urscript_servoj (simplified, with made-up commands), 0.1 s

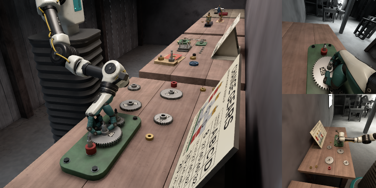R joints 25 30 57 -18 -84 130, 435 -632 900, 32 -30 -90, -68 -73 0, 13, tips 17 27 108, 17 65 109, 6 45 63, -10 43 56, -22 42 51. Torso joints 438. Base. Camera 709 -1220 1354, -21 87 -44, 97 22 -3
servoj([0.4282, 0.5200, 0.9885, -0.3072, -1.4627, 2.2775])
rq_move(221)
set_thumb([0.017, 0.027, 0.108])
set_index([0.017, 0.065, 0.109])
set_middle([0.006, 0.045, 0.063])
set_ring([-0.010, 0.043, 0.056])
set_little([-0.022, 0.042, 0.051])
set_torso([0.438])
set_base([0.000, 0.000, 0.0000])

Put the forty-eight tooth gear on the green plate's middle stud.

servoj([0.4321, 0.5190, 0.9777, -0.3046, -1.4572, 2.2773])
rq_move(255)
set_thumb([0.018, 0.034, 0.105])
set_index([0.018, 0.058, 0.106])
set_little([-0.021, 0.041, 0.051])
set_base([0.000, 0.000, -0.0001])
